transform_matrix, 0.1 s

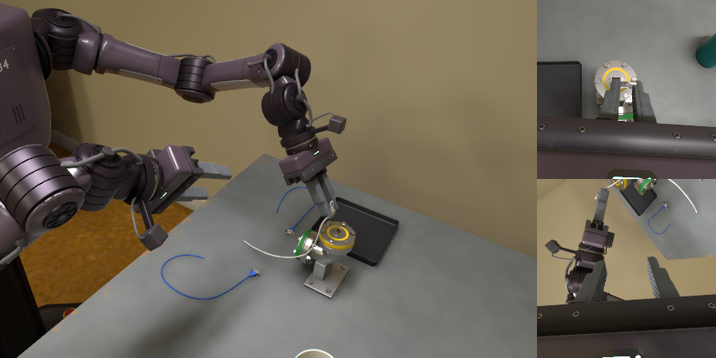R 536 50 291, 35 82 -46, -60 -18 -78, 50. L 700 204 192, 57 -18 -80, -26 -97 3, 14. Camera 819 -459 722, -28 76 -58, 92 39 7
right matrix: 0.718 -0.602 0.349 0.536 -0.546 -0.178 0.818 0.050 -0.430 -0.779 -0.457 0.291; gripper: 0.050
left matrix: 0.777 -0.257 0.574 0.700 -0.185 -0.966 -0.181 0.204 0.601 0.034 -0.798 0.192; gripper: 0.014

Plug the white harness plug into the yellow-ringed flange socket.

right matrix: 0.719 -0.602 0.347 0.536 -0.545 -0.178 0.820 0.049 -0.431 -0.779 -0.456 0.291
left matrix: 0.830 -0.162 0.535 0.717 -0.137 -0.987 -0.086 0.210 0.541 -0.001 -0.841 0.180; gripper: 0.000
